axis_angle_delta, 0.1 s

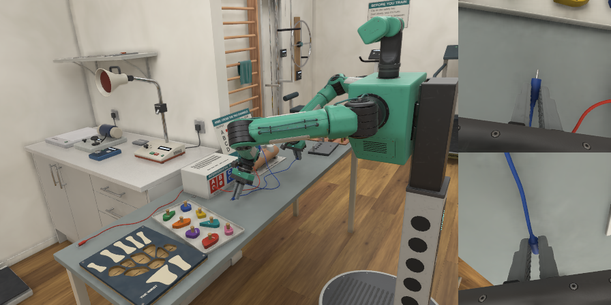R 566 -270 53, -1 -36 -93, 100 -8 2, 11. L 603 294 48, 12 48 -87, 97 -23 1, 11. Base. Camera -245 1338 747, 60 -72 -34, -79 -61 -8

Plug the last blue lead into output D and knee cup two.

right position: 1.8 0.1 2.9; rotation: 0.99 -0.13 -0.10 9.7; gripper: 0.0
left position: 1.1 -2.4 1.9; rotation: 0.00 0.00 -1.00 9.0; gripper: 0.0
base: 0.0 0.0 0.0
